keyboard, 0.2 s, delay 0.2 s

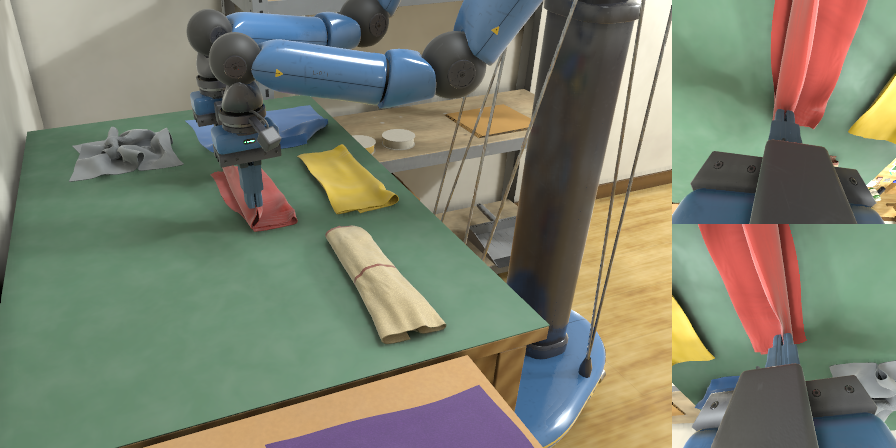R -206 467 1057, 3 100 1, -93 4 -36, 2. L -140 466 886, 3 100 1, 93 -3 36, 2. Base. Camera 1312, -1 50 86, 100 2 0

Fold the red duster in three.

R> a7 f8 s3 i1 l2 x2 L> a7 f8 s2 l2 x2
